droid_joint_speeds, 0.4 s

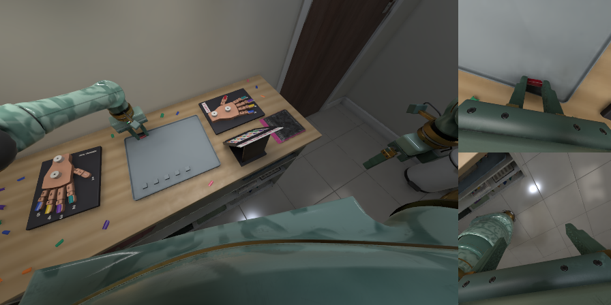R joints -47 56 57 124 115 -123 46, 237 -523 132, 0 0 -100, 0 -100 0, 110. L joints 84 29 -104 56 114 -80 72, 590 271 17, 0 0 -100, -37 93 1, 28. Torso joints 329. Base. Camera 134 -14 548, 48 -10 -87, -21 -98 0

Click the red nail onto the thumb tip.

[0.00, 0.00, 0.00, 0.00, 0.00, 0.00, 0.00, 0.00, 0.11, 0.08, 0.01, 0.16, 0.04, -0.11, 0.11, 0.78, 0.000, 0.000, 0.000, 0.000]
